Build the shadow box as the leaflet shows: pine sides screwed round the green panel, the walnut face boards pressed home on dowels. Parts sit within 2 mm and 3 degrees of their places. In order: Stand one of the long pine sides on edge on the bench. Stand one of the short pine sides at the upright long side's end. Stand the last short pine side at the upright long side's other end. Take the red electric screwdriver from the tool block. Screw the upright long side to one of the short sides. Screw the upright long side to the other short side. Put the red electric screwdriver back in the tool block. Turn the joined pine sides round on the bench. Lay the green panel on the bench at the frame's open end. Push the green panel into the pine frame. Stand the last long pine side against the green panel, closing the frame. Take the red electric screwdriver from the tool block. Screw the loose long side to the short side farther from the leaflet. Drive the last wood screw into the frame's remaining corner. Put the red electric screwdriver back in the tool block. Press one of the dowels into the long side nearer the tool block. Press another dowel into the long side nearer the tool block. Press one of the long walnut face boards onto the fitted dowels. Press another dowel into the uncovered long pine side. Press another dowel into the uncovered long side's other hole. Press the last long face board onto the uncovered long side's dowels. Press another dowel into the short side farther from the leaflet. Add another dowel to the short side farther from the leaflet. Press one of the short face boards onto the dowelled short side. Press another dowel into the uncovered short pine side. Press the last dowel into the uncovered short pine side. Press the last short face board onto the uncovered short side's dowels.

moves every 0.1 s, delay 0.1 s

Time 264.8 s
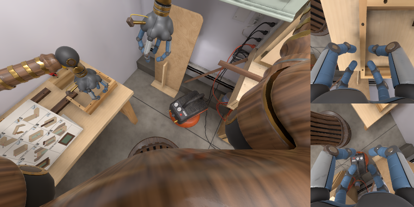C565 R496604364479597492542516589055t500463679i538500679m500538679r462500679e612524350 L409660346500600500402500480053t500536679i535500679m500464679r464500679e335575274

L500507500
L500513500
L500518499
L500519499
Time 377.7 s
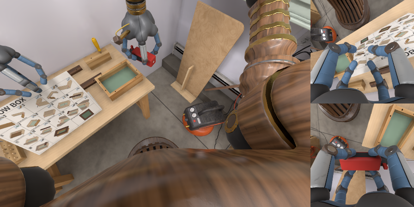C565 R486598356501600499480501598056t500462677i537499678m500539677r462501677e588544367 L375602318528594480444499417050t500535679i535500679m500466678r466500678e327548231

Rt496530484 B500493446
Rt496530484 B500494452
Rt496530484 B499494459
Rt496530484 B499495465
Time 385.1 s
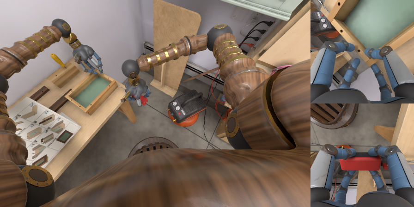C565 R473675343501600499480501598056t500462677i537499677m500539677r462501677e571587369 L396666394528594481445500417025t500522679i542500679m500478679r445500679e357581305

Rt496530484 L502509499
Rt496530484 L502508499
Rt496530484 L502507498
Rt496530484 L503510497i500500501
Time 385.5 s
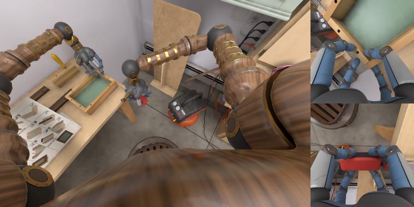C565 R473675343501600500480501598056t500462677i537499677m500539677r462501677e571587369 L397669394529594481445500416025t500522679i542500678m500478679r445500679e358583306

Rt496530484 L503513496i501500503
Rt496530484 L503516495i499500503
Rt496530484 L503518495i497500503
R500499500t496530484 L503519494i495500503
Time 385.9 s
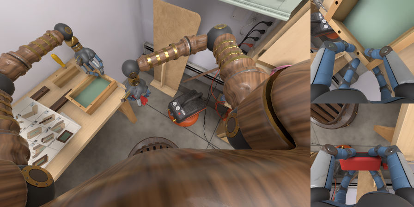C565 R473675343501600500480501598056t500462677i537499677m500539677r462501677e571587370 L397670394531593480445501416025t500522679i541500676m500478679r444500679e358585306

Rt496530484 L502520494i493501502r503500500
Rt496530484 Li492501502r505500500
Rt496530484 Li491503502r507501500
Rt496530484 Lr509501500
Rt496530484 Li491504502r510501499
Rt496530484 Lt500490500i491505502m500509500r511502499
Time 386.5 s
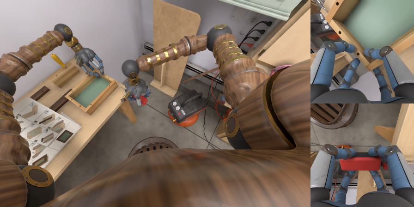C565 R472675343501600500480501598056t500462677i537499677m500539677r462501677e570588370 L397670394532593480445501416025t500522679i540499676m500478679r444500679e358585307

Rt496530484 L502520495r512502498
Rt496530484 Lm500509499r513501497
Rt496530484 Lt500492498i491505502m500508499
Rt496530484 Lt500489496m500510498r513501496
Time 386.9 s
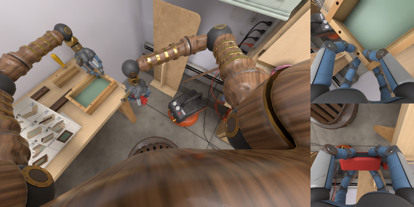C565 R472675343501600500480501598056t500462677i537499677m500539677r462501677e571587370 L397670394532593480445501416014t500516681i540500676m500483680r445500679e358585307

Rt496530484 Lt500486493i491506502m499511497
Rt496530484 Lt500483491m499515494
Rt496530484 Lt500482488m499518490r513502496
Rt496530484 Lt500480485i491508501m499516491
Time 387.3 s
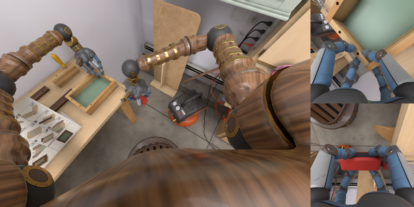C565 R472675343501600500480501598056t500462677i537499677m500539677r462501677e571587370 L397670394533592480446501416012t500515681i540499676m500483683r445499679e358585307

Rt496530484
Rt496530484
R500499500t496530484
Rt496530484
R499499500t496530484
R498499501t496530484
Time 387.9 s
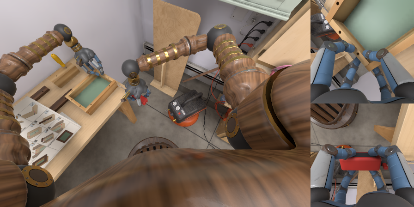C565 R472675343501600500480501598056t500462677i537499677m500539677r462501677e571587370 L397670394533592480446501416012t500515679i540499676m500483682r445499678e358586307

R497499503t496530484
R496499503t496530484
R495499503t496530484
R495499503t496530484
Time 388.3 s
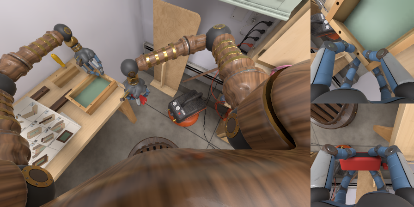C565 R471675345501600500480501598056t500462677i537499677m500539677r462501677e569588370 L397670394533592480446501416012t500515679i540499676m500483682r445499678e358586307

R496499503t496530484
R496499503t496530484
R496499503500500501500t496530484
R496499503t496530484
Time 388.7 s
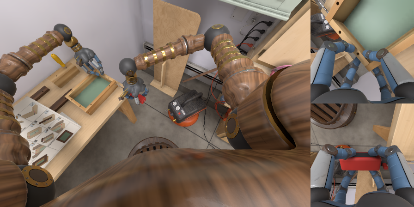C565 R469675346501600499480501598056t500462677i537499677m500539677r462501677e568588370 L397670394533592480446501416012t500515679i540499676m500483682r445499678e358586307

R496499503t496530484
R495499504t496530484
R495499504t496530484
R495499503t496530484
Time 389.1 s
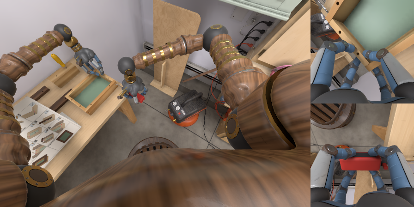C565 R467675348500600499480501598056t500462677i537499677m500538677r462501677e567588370 L397670394533592480446501416012t500515679i540499676m500483682r445499678e358586307

R496499503t496531483
Rt497531483m521455468
Rt497531483
Rt497531483
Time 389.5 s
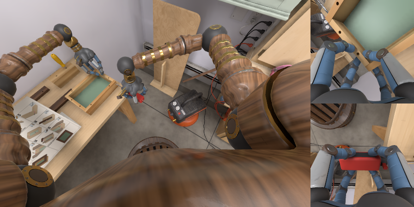C565 R466676348501600499480501598056t500462677i537499677m499538677r462500677e566588371 L396670394533592480446501416012t500515679i540499676m500483682r445499678e358586307

Rt497531483
R496498502t497531483
Rt497531483
Rt497531483
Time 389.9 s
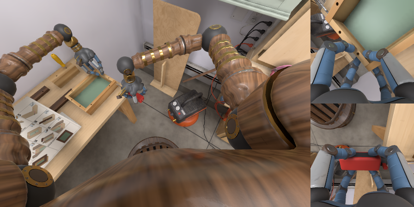C565 R466676348501600499480501598056t500462677i537499677m499538677r462500677e565588371 L397670394533592480446501416012t500515679i540499676m500483682r445499678e358586307

Rt497531483
Rt497531483
Rt497531483
Rt497531483
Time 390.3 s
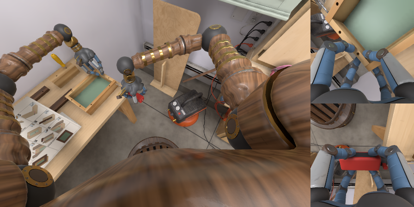C565 R466676348501600499480501598056t500462677i537499677m499538677r462500677e565588371 L397670394533592480446501416012t500515679i540499676m500483682r445499678e358586307

Rt497531483
Rt497531483
Rt497531483
Rt497531483
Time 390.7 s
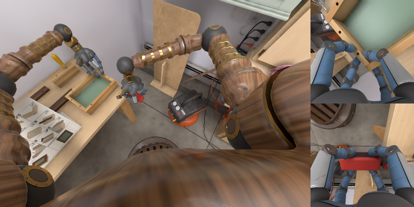C565 R466676348501600499480501598056t500462677i537499677m499538677r462500677e565588371 L397670394533592480446501416012t500515679i540499676m500483682r445499678e358586307

Rt497531483
Rt497531483
Rt497531483
Rt497531483
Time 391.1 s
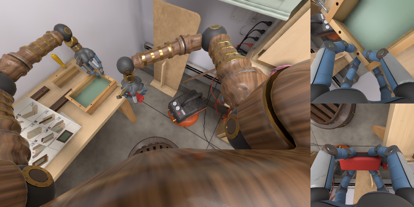C565 R466675348501600499480501598056t500462677i537499677m499538677r462500677e565588371 L397670394533592480446501416012t500515679i540499676m500483682r445499678e358586307

Rt497531483
Rt497531483
Rt497531483
Rt497531483
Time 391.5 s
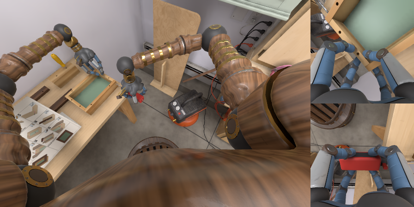C565 R466675348501600499480501598056t500462677i537499677m499538677r462500677e565588371 L397670394533592480446501416012t500515679i540499676m500483682r445499678e358586307

Rt497531483
Rt497531483
Rt497531483
Rt497531483
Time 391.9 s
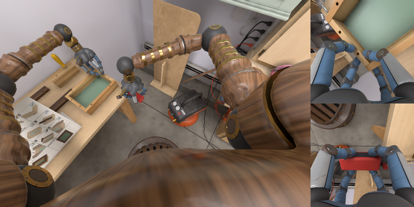C565 R466675348501600500480501598056t500462677i537499677m499538677r462500677e565588371 L397670394533592480446501416012t500515679i540499676m500483682r445499678e358586307

Rt497531483
R498499502t497531483m521455469
R496499503t497531483
R494499504t497531483
